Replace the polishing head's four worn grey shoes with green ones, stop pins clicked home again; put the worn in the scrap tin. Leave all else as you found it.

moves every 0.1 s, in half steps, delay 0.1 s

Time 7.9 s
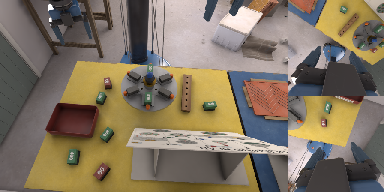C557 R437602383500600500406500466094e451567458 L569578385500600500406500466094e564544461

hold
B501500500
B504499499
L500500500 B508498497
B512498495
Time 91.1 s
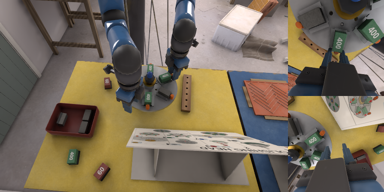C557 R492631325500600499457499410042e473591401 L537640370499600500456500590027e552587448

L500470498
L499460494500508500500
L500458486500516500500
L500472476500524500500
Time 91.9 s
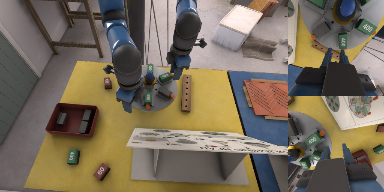C557 R492632325500600500457499410042e473592401 L536631361499600500484500599027e550584440

L499498465498534500500
L499498465500536500500
L499498465500536500500
L497498463498536500500
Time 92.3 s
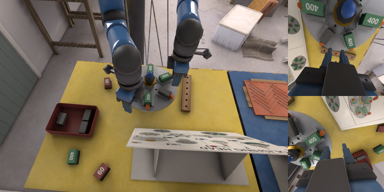C557 R492632325500600499457499410042e473592401 L536631354500600500508500600027e550580433

L497498463498536500500
L499498464500536500500
L499500465500534500500
L499506465500534500500
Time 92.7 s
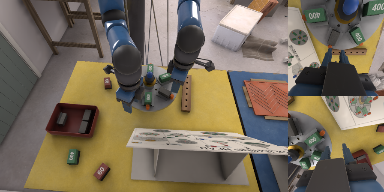C557 R492632325500600500457499410042e473592401 L536631345500600500538500592027e549575425

L498514469498532500500
L497530481498520500500
L497542493
L498536500
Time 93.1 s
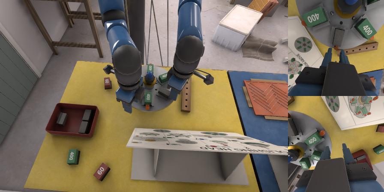C557 R492632325500600500457499410042e473592401 L535636340500600500555500583027e548571419

L498522502
L498512502
hold
hold
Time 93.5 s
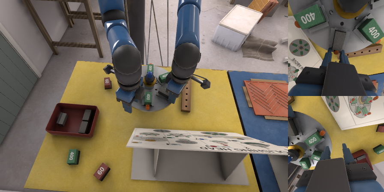C557 R492632325500600500457499410042e473592401 L535641340500600500555500583027e547570418

L500498500500500500472
hold
hold
hold
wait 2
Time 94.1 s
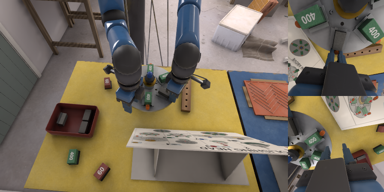C557 R492632325500600500457499410042e473592401 L535640340500600500555500583014e547570418

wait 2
L500484500
L502468500
L504450503
R502498502 L511450508
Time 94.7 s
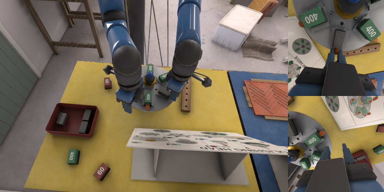C557 R492632325500600500457500410042e473592401 L535636339500600500555500583013e548571418

R515496510500502500500 L533470521
R532496519500504500500 L556486532
R558496535500508500500 L576498546
R580496548500510500500 L589504553
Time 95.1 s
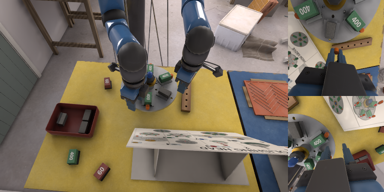C557 R497631328500600499455499411042e473592402 L544630345500600499555501583013e551575423

R591496556500512500500 L595506558
R593496556500512500500 L591504556
R583498553500510498500 L580504548
R569504542500508498500 L565504540
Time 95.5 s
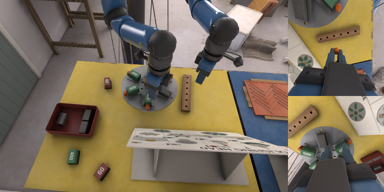C557 R515630339499600499448499414042e475592405 L562631356499600499555501583013e559582435

R545524527502506498500 L545504527
R522540513 L526502516
R508538503 L511500508
R502526500
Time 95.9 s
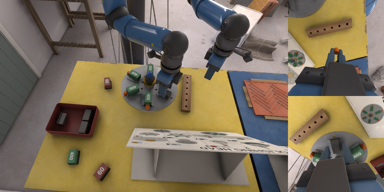C557 R526636346500600500445500417042e476592406 L573632363500600500555500583013e562585441

R500514502
L500500500
hold
R500498500500500500460
hold
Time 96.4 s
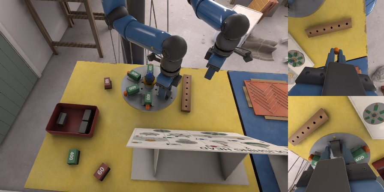C557 R526639346500600500445500417042e476592407 L573632363500600500555500583013e562585441

hold
hold
R500500500
hold
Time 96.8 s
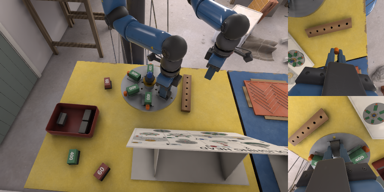C557 R526639346500600500445500417026e476592407 L573632363500600500555500583013e562585441

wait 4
L500500500
hold
L500500500
hold
hold
R513500492
R527500482
R543500470
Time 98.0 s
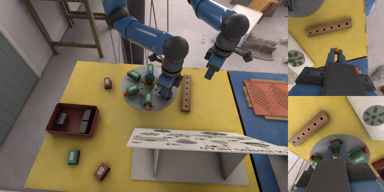C557 R528639344500600500445500417026e477592406 L573632363500600500555500583013e562585441

R552498463
R541490472498502500500
R519480483
R484468487500506500500
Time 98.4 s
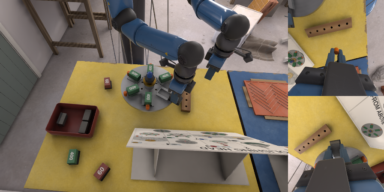C557 R537638338500600499444499417026e484590398 L574632363500600500555500583013e562585441

R453460487500514500500
R425462485500522500500
R408468480500526500500
R400480477500528500500
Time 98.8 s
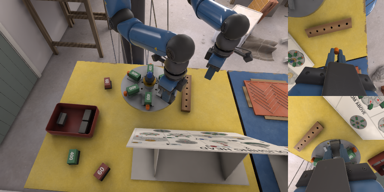C557 R525630335500600499434500425026e481590398 L573632363500600500555500583013e562585441

R398492477500530502500
R396500477500530502500
R396504479500528500500
R396510479500528500500
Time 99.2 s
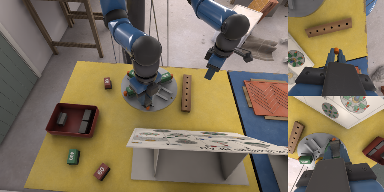C557 R502628329501600500419500442026e475591401 L573632363500600500555500583013e562585441

R396518479500530502500
R398522479500530502500
R398522477500528502500
R398522477500528502500
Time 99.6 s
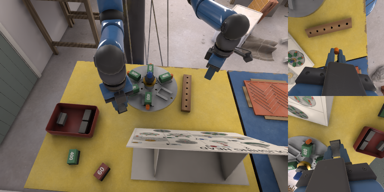C557 R479632324501600500408501461026e471592402 L573632363500600500555500583013e562585441

R398522477500530502500
R398524477500530502500
R398522477500528502500
R398522477500528502500
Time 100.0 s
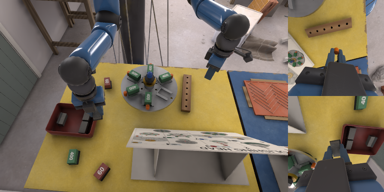C557 R457637319501600500401500483026e468591398 L573632363500600500555500583013e562585441

R400522477500528502500
R414518481500524502500
R430514484498520500500
R451510489498514500500
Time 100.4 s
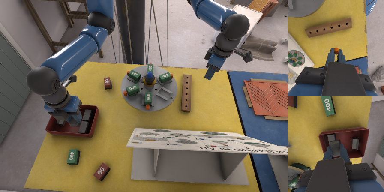C557 R437642315500600500400500502026e463589391 L573632363500600500555500583013e562585441

R471504494500508502500
R488502498
hold
hold
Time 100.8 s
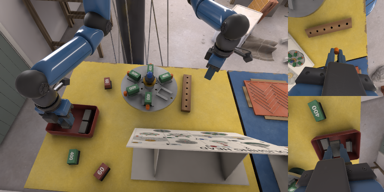C557 R431643313500600500400500508026e460588388 L573632363500600500555500583013e562585441

hold
hold
R500514500
R500530500
R500546500
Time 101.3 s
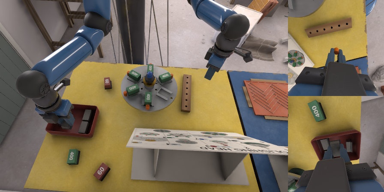C557 R431644313500600499400500508026e460588388 L573632363500600500555500583013e562585441

R500554500
R500544500
R500528500500500500510
R500512500
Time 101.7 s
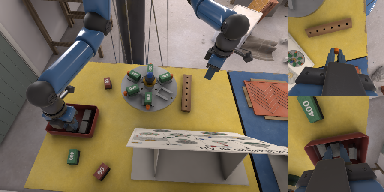C557 R431655313500600500400500508026e460588388 L573632363500600500555500583013e562585441

hold
hold
hold
hold
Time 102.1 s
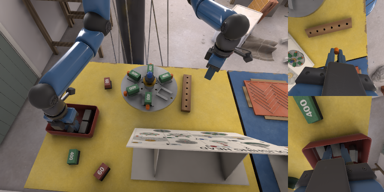C557 R431656313500600500400500508037e460588387 L573632363500600500555500583013e562585441

hold
hold
R500486500
R500470500
R501458494
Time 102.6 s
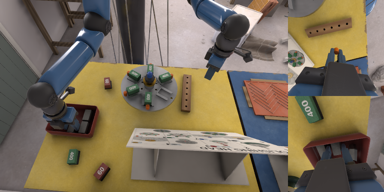C557 R431655313500600500400500508036e460588387 L573632363500600500555500583013e562585441

R504454484500498500505
R510468459500494500500
R518488434500490500500
R523500414500488500500
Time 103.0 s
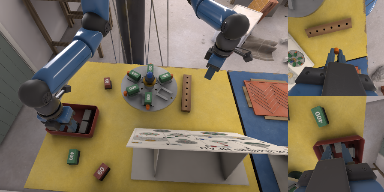C557 R433647306500600499400500505040e459587384 L573632363500600500555500583013e562585441

R523508410500488500500
R520512420500488500500
R515512438498490500500
R510510461498494500500
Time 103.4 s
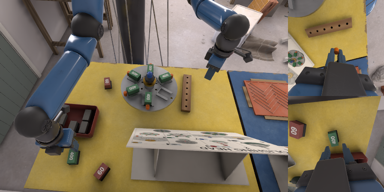C557 R437648290500600500400500496041e457578366 L573632363500600500555500583013e562585441

R505508481
R501504492
R500502498
hold
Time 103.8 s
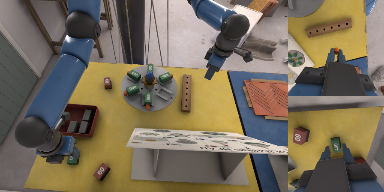C557 R439651284500600500400500494041e457574360 L573632363500600500555500583013e562585441

hold
R500514500
R500530500
R498532500
R498524502
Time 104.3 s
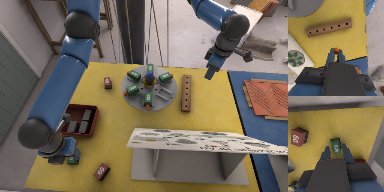C557 R439654284500600499400500494041e457573359 L573632363500600500555500583013e562585441

R500512502
R500504500
hold
R500498500500500500460
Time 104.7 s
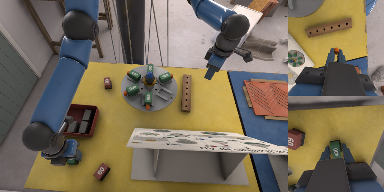C557 R439658284500600499400500494041e456572357 L573632363500600500555500583013e562585441

hold
hold
hold
hold
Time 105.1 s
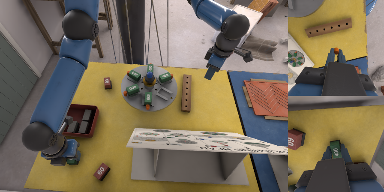C557 R439657284500600499400500494027e456572357 L573632363500600500555500583013e562585441

hold
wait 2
R502484502
R502466502
R508450503500498500500
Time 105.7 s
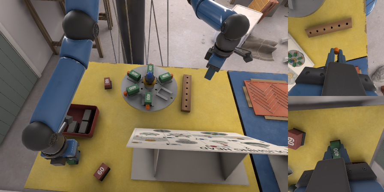C557 R439656284500600499400500494027e456572358 L573632363500600500555500583013e562585441

R519444511500494500500
R543452524500488500500
R567466536502482500500
R584472545502478500500
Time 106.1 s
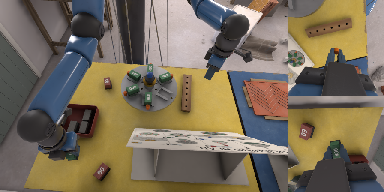C557 R443645286500600499401500489027e460578365 L573632363500600500555500583013e562585441

R592472548500476500500
R594472550500476498500
R592472550502476498500
R592472550502476500500
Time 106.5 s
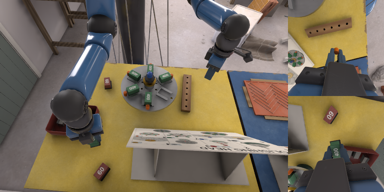C557 R463639297500600499404499472027e468585377 L573632363500600500555500583013e562585441

R592472548500476500500
R594474548500476498500
R594478550502474498500
R594482550502474500500
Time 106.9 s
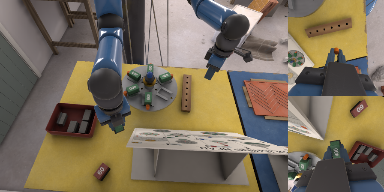C557 R483632308500600499411499455027e473588386 L573632363500600500555500583013e562585441

R596484550500476500500
R596486550500476498500
R596488550500474498500
R596496550502474500500
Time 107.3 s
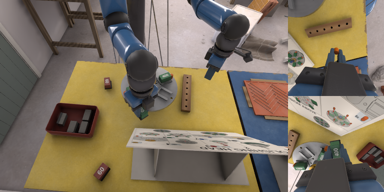C557 R504629319500600499421499438027e478590392 L573632363500600500555500583013e562585441

R596504548502476500500
R594514548500476498500
R588524545500476498500
R575526539500480498500
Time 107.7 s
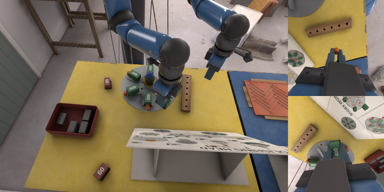C557 R525629330499600499434499424027e482590395 L573632363500600500555500583013e562585441

R560524529500484498500
R536522517
R515518508500496500500
R504512503
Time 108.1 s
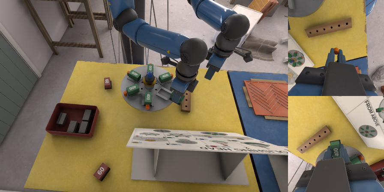C557 R538634337500600499444499417027e485589396 L573632363500600500555500583013e562585441

hold
hold
hold
R497506504
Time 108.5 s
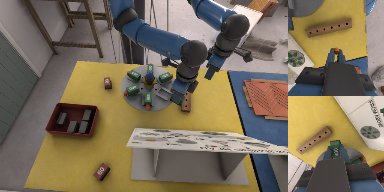C557 R538637337500600499444499417027e485589396 L573632363500600500555500583013e562585441

R491514509
R480510513
R471502520
R459500528
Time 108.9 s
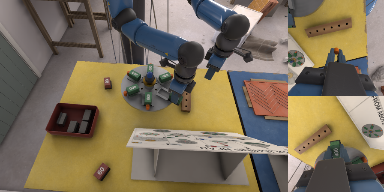C557 R537638338500600499444499417027e483590398 L573632363500600500555500583013e562585441

R453500533
R462500527
R475500517
hold
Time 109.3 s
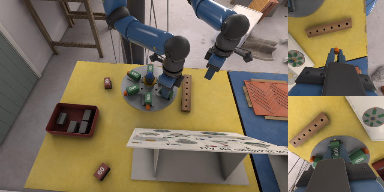C557 R527638345500600499444499417027e476592406 L573632363500600500555500583013e562585441

hold
hold
hold
R500502500500500500515
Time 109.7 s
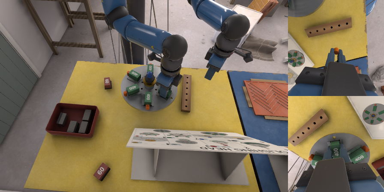C557 R526638346500600499444499417027e476592407 L573632363500600500555500583013e562585441

hold
hold
R500500500
R500496500
